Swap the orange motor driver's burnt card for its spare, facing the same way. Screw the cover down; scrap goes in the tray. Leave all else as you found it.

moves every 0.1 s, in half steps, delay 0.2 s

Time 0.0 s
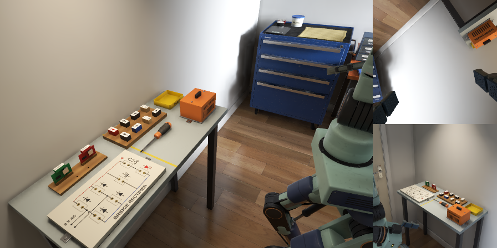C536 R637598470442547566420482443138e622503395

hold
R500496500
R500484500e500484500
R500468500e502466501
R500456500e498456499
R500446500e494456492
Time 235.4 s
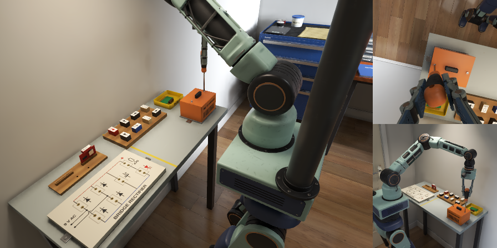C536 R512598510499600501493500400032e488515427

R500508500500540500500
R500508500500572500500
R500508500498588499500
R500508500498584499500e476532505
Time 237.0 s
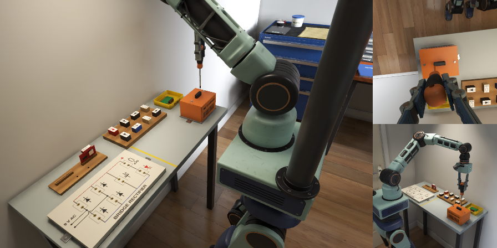C536 R504590496500600501478501402032e484509411

R469510442498396499500
R483514468498396499500
R492510488498398499500
R499502497498398499500e541472507
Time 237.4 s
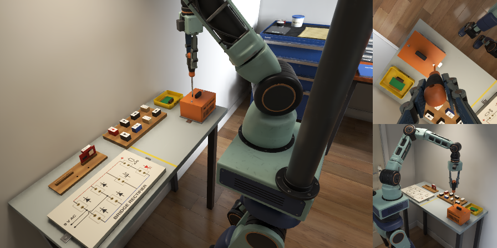C536 R497592483500600500553500415032e490499398

R500498500500398500500
R499498502500398500500
R500500500501398498500
R500500500501398498500e535480509
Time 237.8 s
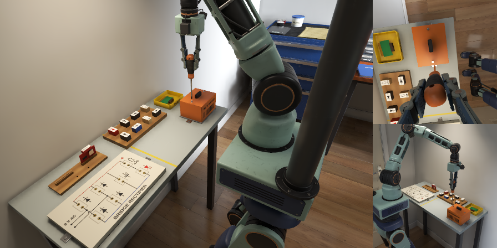C536 R497592483500600500597500477032e500493400

R500500500500396500500
R500498500500396500500
R500498500500398500500e529488509
R500500500501396498500
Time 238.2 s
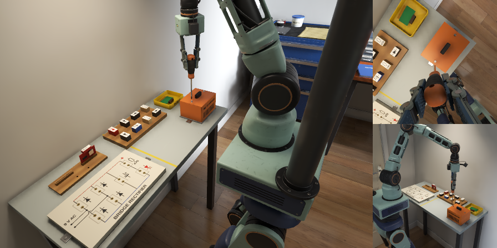C536 R497593483500600500590500543032e506490402

R500500500501396498500
R500500500501396498500
R500498500500398500500
R500500500500398500500
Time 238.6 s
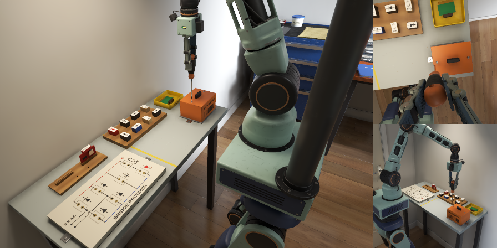C536 R497592483500600500533500594032e512487404

R500498500501396498500e515498505
R500500500501396498500
R498500499501396498500
R502498501500396500500
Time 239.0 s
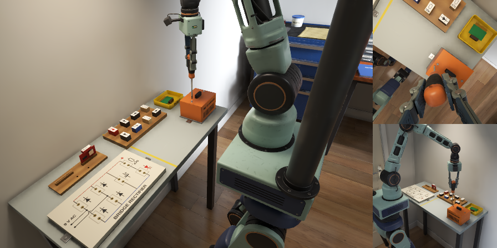C536 R497592483500600500450500586032e518486406

R500498500500398500500
R500500500501400498500
R500500500501418498500
R500500500500440500500
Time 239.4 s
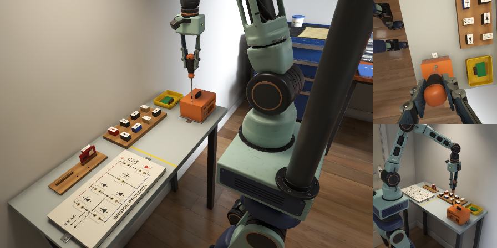C536 R497592483500600500404500527032e522485407

R500500500500468500500
R500500500500490500500
hold
hold
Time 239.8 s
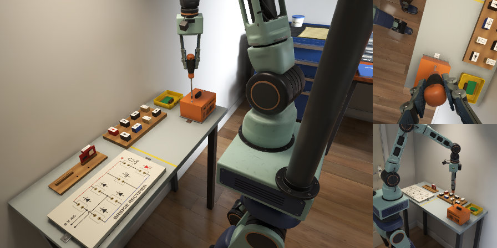C536 R497592483500600500400500499032e523485408

R502506510499500502500
R501512518497500501500
R500514515
R499512506500500500500
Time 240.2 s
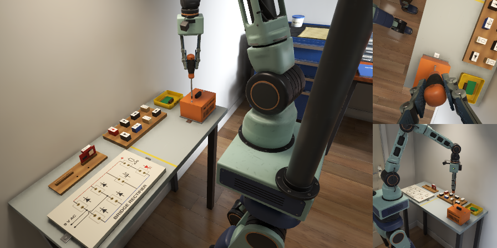C536 R497594485499600499400499499032e522486410

R500508500
R501510498
R500510500
R500510500e490502502
